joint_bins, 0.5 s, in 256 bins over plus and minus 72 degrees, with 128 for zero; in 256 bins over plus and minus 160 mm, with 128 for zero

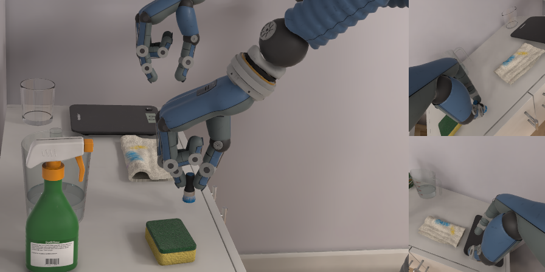R joints 70 52 122 98 -113 -72 48, 771 -287 156, -5 30 -95, 100 -2 -6, 20, tips 26 42 198, 28 107 200, 11 70 120, -18 64 106. L joints 126 8 28 92 -88 -19 70, 780 80 76, -3 1 -100, -97 26 3, 0, tips 26 -55 198, 30 -90 201, 11 -70 111, -19 -65 98. Torso joints 200. Camera 1049 1180 652, -23 -89 -40, -97 21 10

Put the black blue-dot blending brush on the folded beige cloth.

128 128 128 128 128 128 128 34 128 128 128 128 128 128 128 128 128 128 128 128 120 115 140 110 139 116 122 1 128 128 128 128 128 128 128 128 124 128 126 124 127
